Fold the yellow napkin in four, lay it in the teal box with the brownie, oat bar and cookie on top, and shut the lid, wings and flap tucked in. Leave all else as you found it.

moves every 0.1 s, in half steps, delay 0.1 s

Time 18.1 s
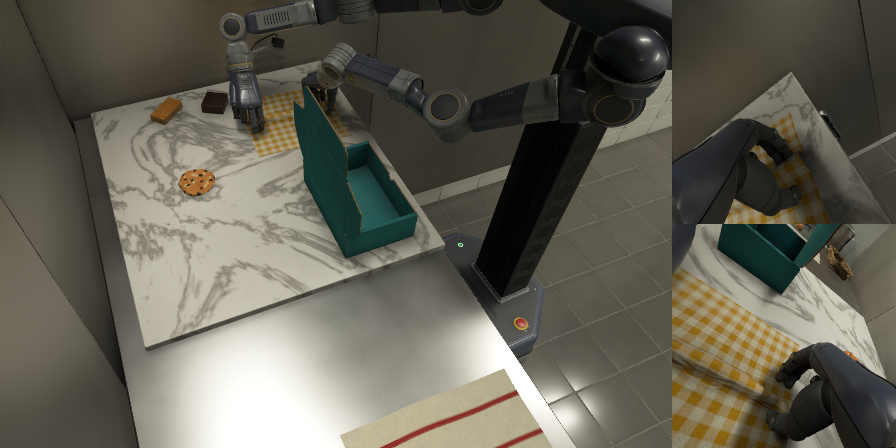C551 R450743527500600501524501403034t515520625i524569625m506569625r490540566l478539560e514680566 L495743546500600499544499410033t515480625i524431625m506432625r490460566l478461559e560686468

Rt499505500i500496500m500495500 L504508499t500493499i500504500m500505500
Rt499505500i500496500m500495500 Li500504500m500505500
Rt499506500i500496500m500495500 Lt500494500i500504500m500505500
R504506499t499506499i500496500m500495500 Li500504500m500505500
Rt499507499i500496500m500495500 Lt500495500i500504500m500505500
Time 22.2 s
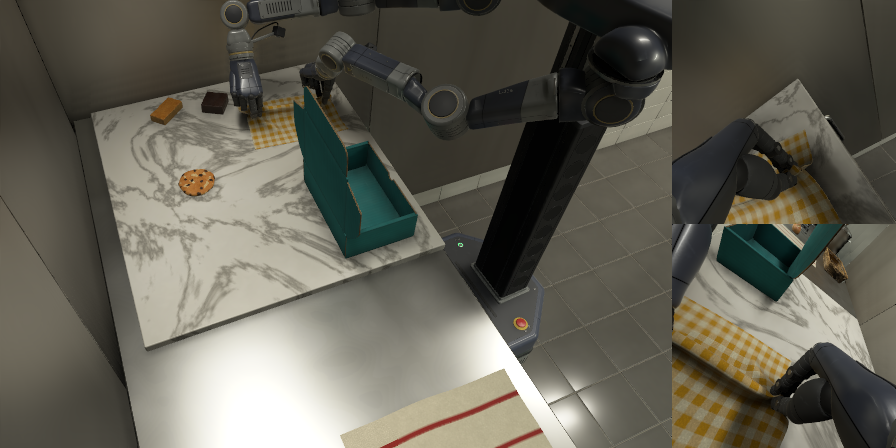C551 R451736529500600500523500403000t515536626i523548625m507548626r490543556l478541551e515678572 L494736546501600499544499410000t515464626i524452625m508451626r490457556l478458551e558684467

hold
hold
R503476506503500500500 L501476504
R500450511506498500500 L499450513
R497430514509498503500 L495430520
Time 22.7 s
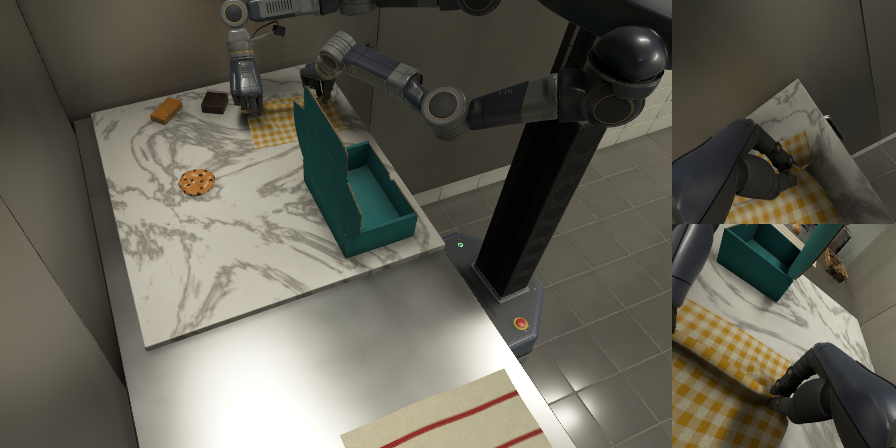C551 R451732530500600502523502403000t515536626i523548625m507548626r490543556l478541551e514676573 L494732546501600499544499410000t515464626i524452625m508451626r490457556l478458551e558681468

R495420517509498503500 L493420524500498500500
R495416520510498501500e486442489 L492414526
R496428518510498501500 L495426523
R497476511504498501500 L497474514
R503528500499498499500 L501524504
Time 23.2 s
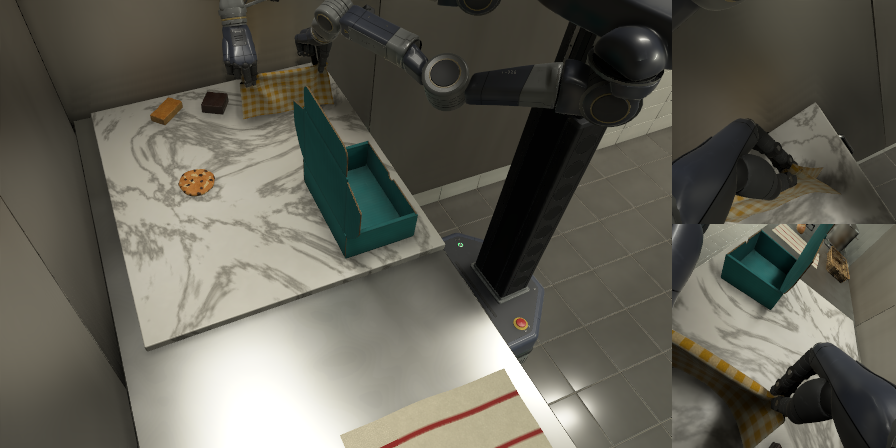C551 R448714535498600509525510404000t515536626i523548625m507548626r490543556l478541551e513665573 L491714552501600499545499411000t515464626i524452625m508451626r490457556l478458551e557670476

R510552484496500499500 L508548486
R515552470494500500500 L514552469e495542451
R522546460496500499500 L521548456
R525542454496500499500 L525542452
R525540454494500500500 L525542452
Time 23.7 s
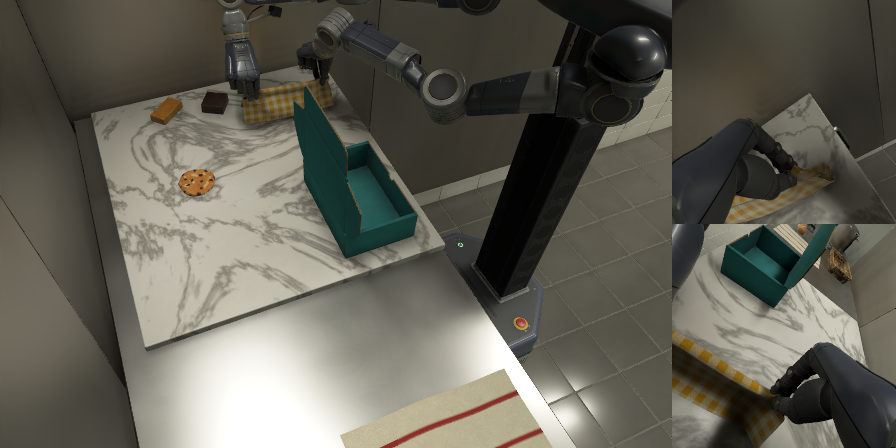C551 R450725530499600506526506404000t515536626i523548625m507548626r490543556l478541551e514672572 L493725548501600499545499411000t515464626i524452625m508451626r490457556l478458551e557678468

R524540456494500500500 L523542453
R524540456496500499500e503524489 L522542454
R522540454496500499500e503522486 L522540454
R521532456e501522484 L521534456
R521524462497500500500e503518489 L519526460
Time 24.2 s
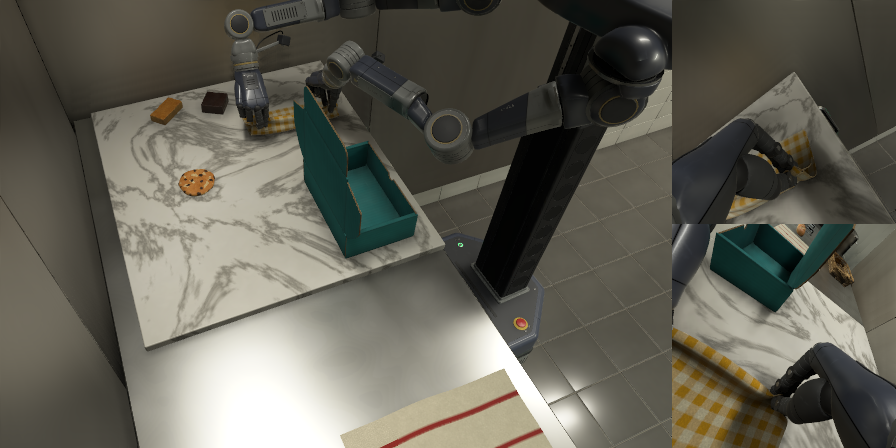C551 R456737517500600502526502403000t515536626i523548625m507548626r490543556l478541551e515680571 L498736535500600499545499411000t515464626i524452625m508451626r490457556l478458551e559689453

R519518466 L519520463
R518512470 L517514469
R511506480 L510506481
hold
hold
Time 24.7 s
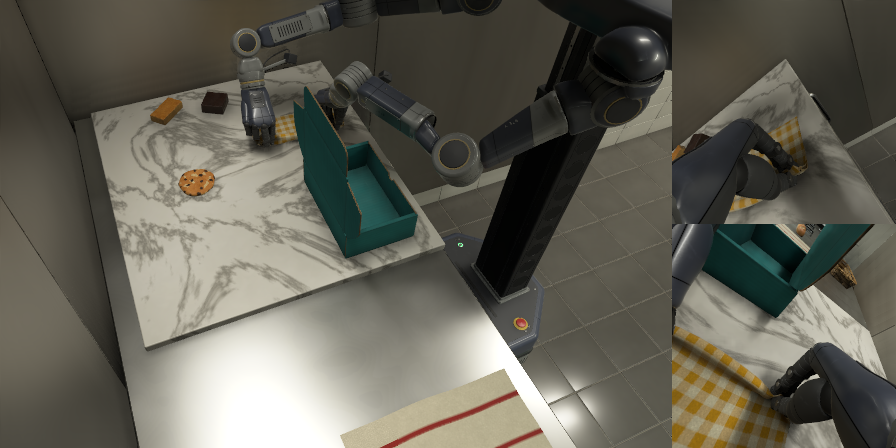C551 R460742508500600501526500403000t515536626i523548625m507548626r490543556l478541551e516684569 L502741526500600500545499411000t515464626i524452625m508451626r490457556l478458551e563695444

L503498500
hold
hold
L503500497
R503498500 L501500499
hold
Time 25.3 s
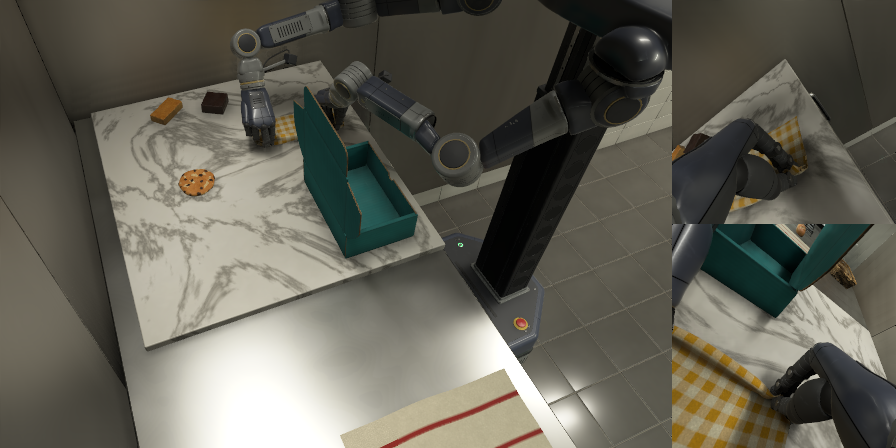C551 R459742508500600500526500403000t515536626i523548625m507548626r490543556l478541551e516684569 L502742526501600499545499411000t515464626i524452625m508451626r490457556l478458551e563695444

hold
hold
Rm498492495
Rt501510496i500502500m499501498r500499502l500500501 Lt501490496i500498500m498500498r500501502l500501501
Rt500492499i501516503m500517501r500497506l500499503 Lt500508499i501482502m499483500r500504504l501501503
Rt500479499i503530501m501528500r500498506l501498507 Lt500521499i500473501m500474500r500502508l501502507
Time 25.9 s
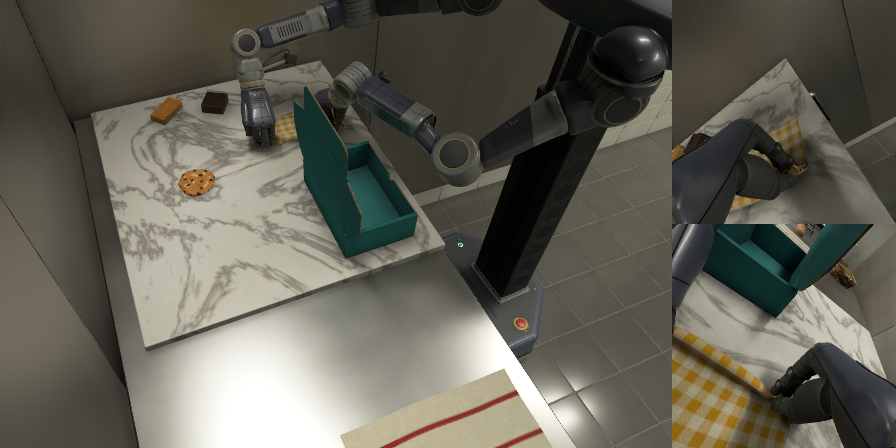C551 R459742508500600500526500403000t515537625i523549625m506550625r490543557l478541552e516684569 L502742526501600499545499411000t515463625i524451625m507450625r490458557l478459551e563695445

Rt500475499i500529500r500499505 Lt500524500i501475500m499473500r500501507l501501505
Rt500484500i499518498m500517499 Li499484499r500500505l500501502
Ri499508498r500500502l500500502 Li499492499l500500502
Rr500500502 Lt500502500
Rm500501500l500500501 Lr500500501
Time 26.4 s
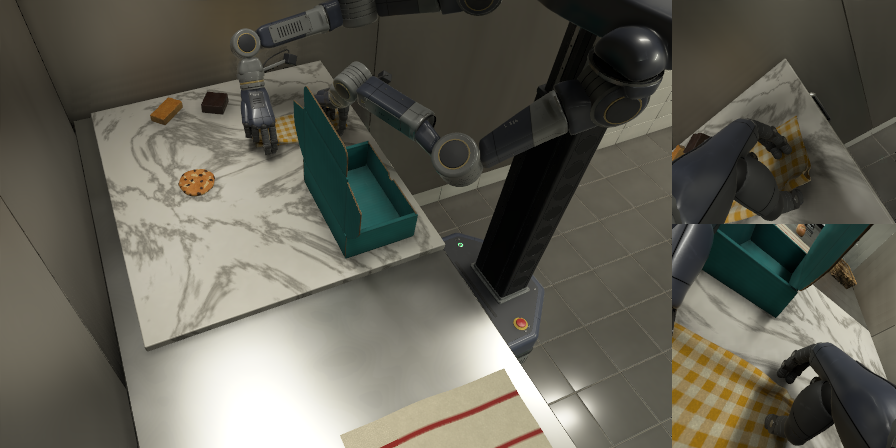C551 R459742508500600500526500403049t515514624i524578626m506579625r490541563l479539558e516684569 L502742526501600499545499411049t515485624i524423626m506421625r490460565l479461557e563695445

Rr500500502 Ll500500501
R503496500 L503494497
R503478500r500499501 L503478497e493486496
R504456499 L503458500e489476494
R504444499500502500500 L501444499500498500500
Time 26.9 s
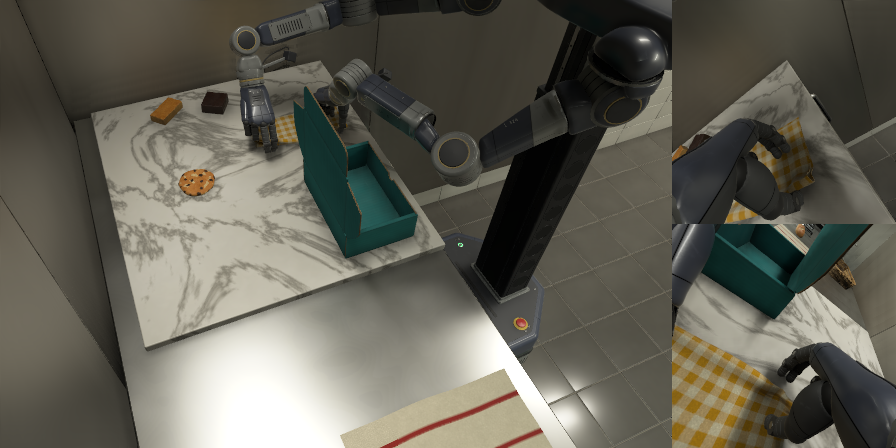C551 R459737508501600500526500403051t515514625i524580625m506580625r490540566l479539559e515682570 L502737526500600499545499411051t515486625i523421625m506420625r490460566l478461559e561692443

R503442503500506500500 L500440497501494499500
R509454511499514496500 L494454494504486499500
R513470518497522494500 L489472492507476498500
R514486522496528493500e520508542 L484488490508470497500
R516498524494530492500e523512542 L481498490508468497500
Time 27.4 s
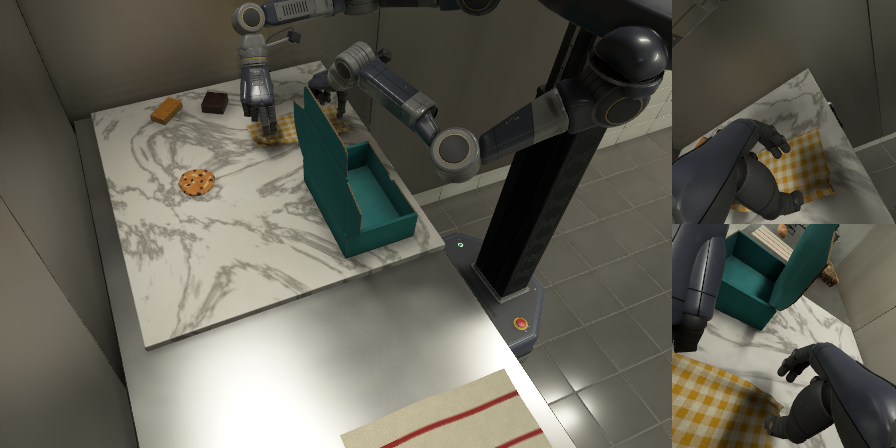C551 R461727511503600499513498401051t515514625i524580625m506580625r490540566l479539559e517680576 L499727525502600503557502418051t515486625i523421625m506420625r490460566l478461559e560689442

R516504524496532490500e527514541 L480504489508468497500
R516504524497532492500 L481504487508466497500
R516502524496532493500 L483504486508466497500
R516502524496532493500 L483504489508468497500
R517502525497532492500 L481502490510468498500
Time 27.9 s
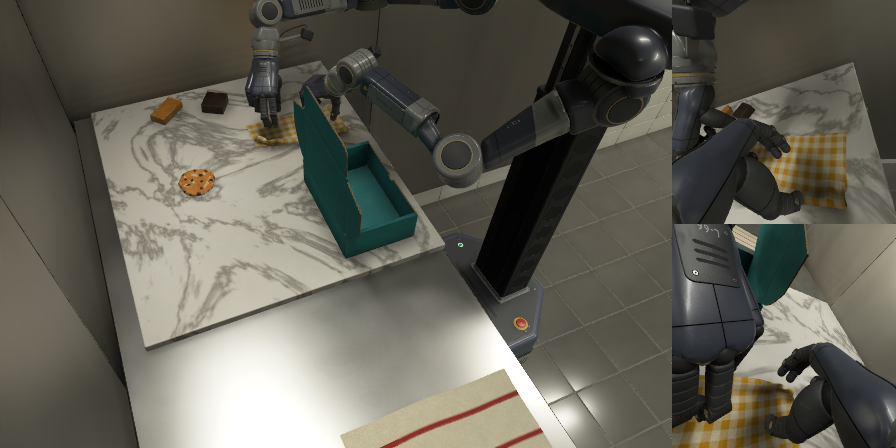C551 R465728518510599492482494402051t515514625i524580625m506580625r490540566l479539559e525684588 L493728523503599512580505440051t515486625i523421625m506420625r490460566l478461559e562691440

R517502525496532490500 L484502490507466498500
R516504527494532492500e534510534 L483504489507466498500e500502500
R514502525496532493500 L483504489508468497500
R516502524497532492500 L481502487508468497500
R516502524497532492500 L484502490510466498500
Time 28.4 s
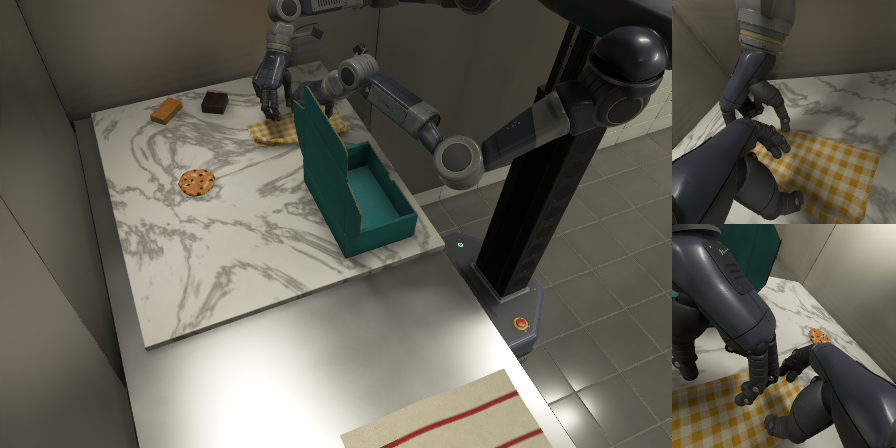C551 R468729525514598484453493412051t515514625i524580625m506580625r490540566l479539559e535688598 L488729520500598521594507468051t515486625i523421625m506420625r490460566l478461559e562693440

R517504525496532493500 L483504489510466498500
R517504525496532493500 L483504489508468497500
R516502524496532490500 L484502490508468497500
R514502522497530492500e529500519 L486502492508470497500
R513502518497522494500 L489502492506476497500
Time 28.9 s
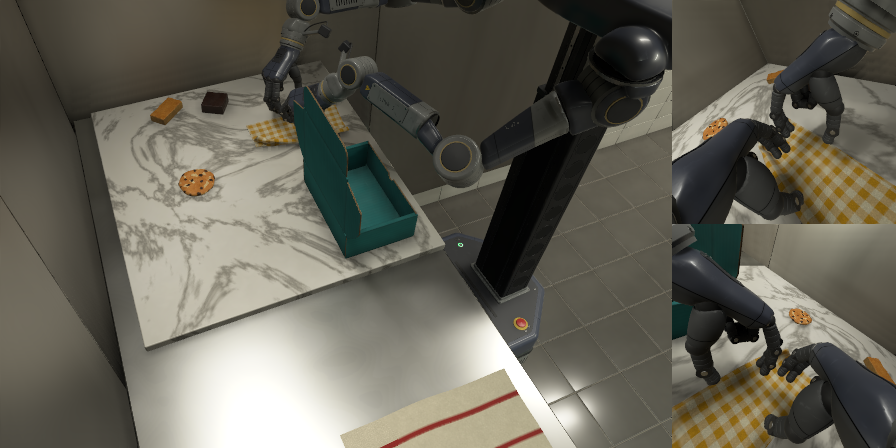C551 R472731532516596475427495431051t515514625i524580625m506580625r490540566l479539559e546691605 L482730518495596529600506499051t515486625i523421625m506420625r490460566l478461559e563695443

R509500511497514497500 L493502493503484500500
R507498504499508499500 L497498497501492501500
hold
hold
hold
R506522497501502499500 L506522497500502500500e503502497
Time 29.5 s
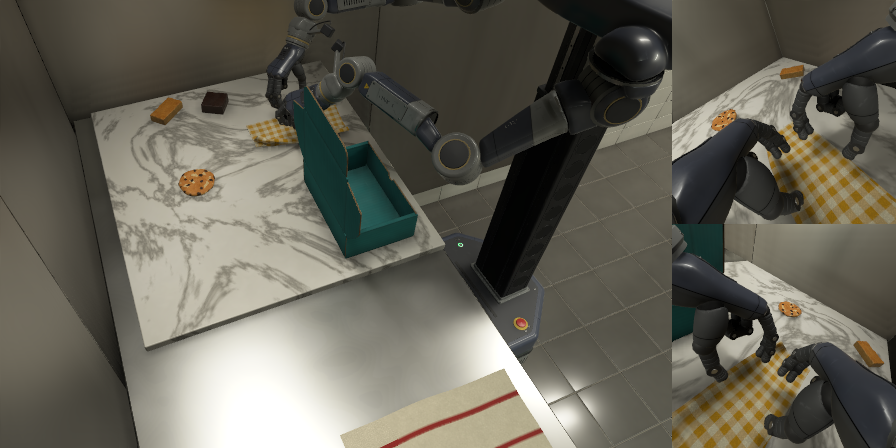C551 R474731534516595472421495439051t515514625i524580625m506580625r490540566l479539559e550692607 L480731517492595530599505510051t515486625i523421625m506420625r490460566l478461559e563695445

R508542497500504500500 L507544496500504500500
R508544497 L506544494500504500500
R506534497501502501500 L506534497
R504526499 L504526499
R503520500 L503520500
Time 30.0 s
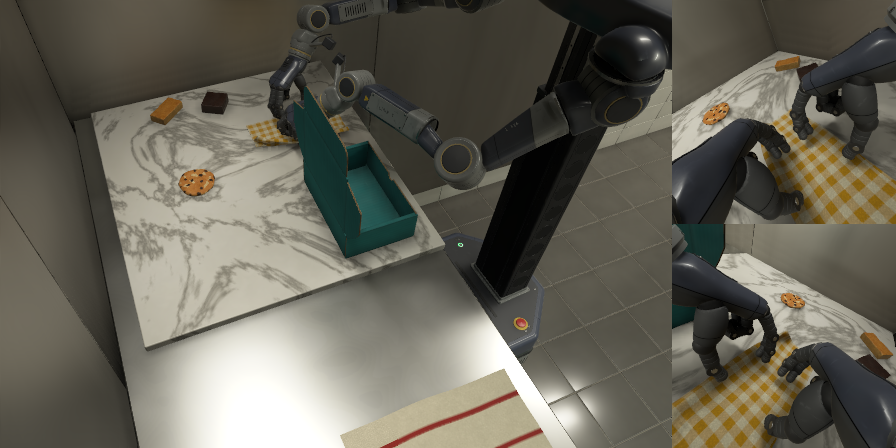C551 R475740533515595472420495441051t515514625i524580625m506580625r490540566l479539559e553696606 L481740516493595530600505507051t515486625i523421625m506420625r490460566l478461559e565698444

R503510500 L504510499
L504502499
hold
hold
R504504499 L503504500
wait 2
R501504499t500505500i500495500m500495500 Lt500495500i500505500m500505500
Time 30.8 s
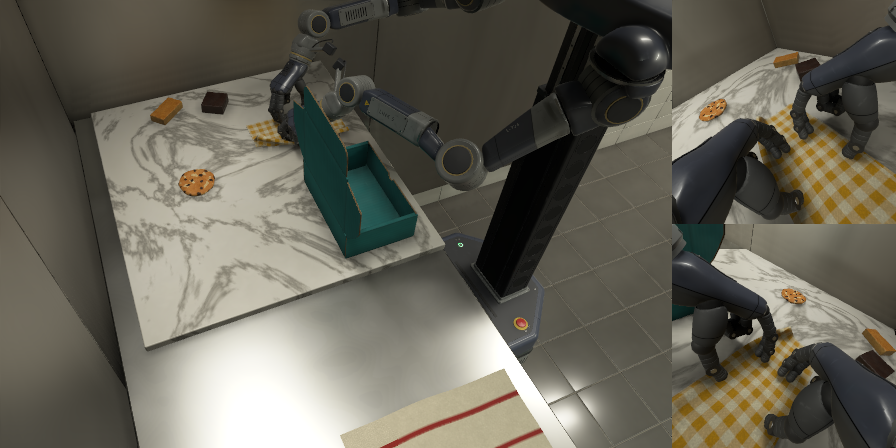C551 R475742534515595473419496441050t515514625i524580625m507580625r490540566l479539559e553697605 L481742516493595530600505507050t515485624i523421625m506420625r490460566l478461559e565699445

L503506500500500500500
Ri500495500m500495500 Li500505500m500505500
Rt500505500i500495500m500495500 L501506499t500495500i500505500m500505500
R503506497i500495500m500495500 Li500505500m500505500
Rt499505500i500495500m499495500 Lt499496500i500505500m500505500
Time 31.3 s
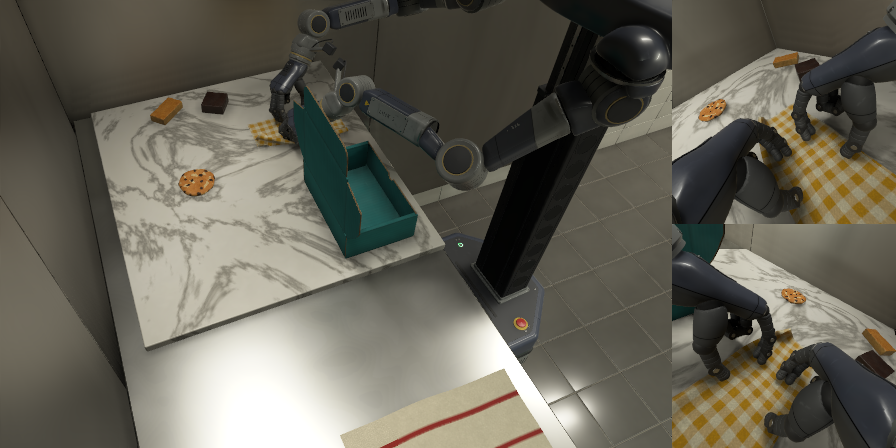C551 R475742534515595473419496441043t516516625i524573625m507575625r490540566l479539559e553697605 L481742517493595530600505507040t516481625i523428625m506425625r490460566l478461559e565699445

R504504499t499506500i500495500m499495500 Lt499495500i500505500m500505500
Rt499507499i500495500m499495500 L503508500t499495500i500505500m500505500
Rt500507499i500495500m500495500 Lt499495500i500505500m500505500
Rt500506500i500495500m500495500 Lt499494500i500505500m500505500
R504506499t500504500i500495500m500495500 Lt499494500i500506500m499505500
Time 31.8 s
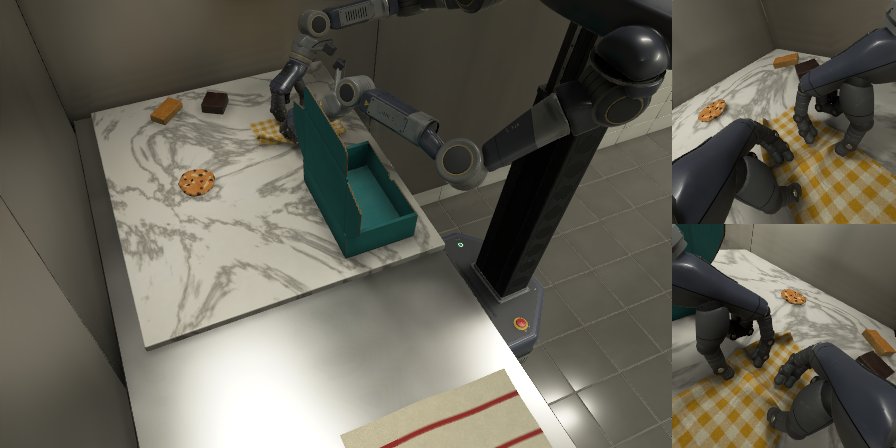C551 R474742533514595472419495441029t515523624i524565625m507570625r490540566l479539559e553698605 L480742517493595531600505507029t516477625i524436626m507430625r490460566l478461559e565699445

Rt500504500i500495500m500495500 L506506497t499494500i500506500m499505500
Rt500505500i500495500m500495500 Lt499494500i500506500m499506500
Rt500505500i500495500m500495500 Lt500494500i500506500
Rt500505500i500495500m499495500 L504508499t500494500i500506500m500506500
Rt500505500i500495500m499495500 Lt500494499i500506499m500506499
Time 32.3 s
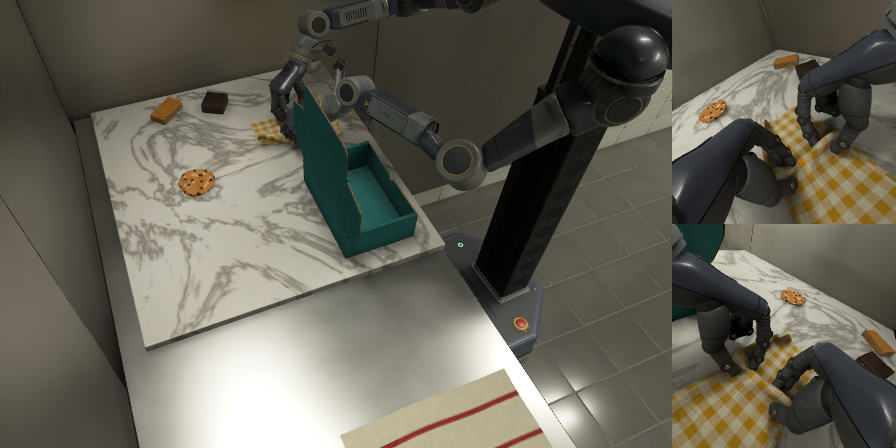C551 R474742533514595472419494441016t515530625i524556626m507566625r490540566l479539559e553698605 L480742517492595530600506507012t515467625i524445626m507434626r490460566l478461559e565699445

Rt500505500i500494500m499495500 Lt500494499i500507499m500506499
Rt500505500i500494500m500495500 Lt500494500i500506499m499506500
R506506503t499505500i500494499m500494500
Rt499505500i499495499 Lt500494500m499506500
Rt500506500m499494500 L507510498t501492499m500507499
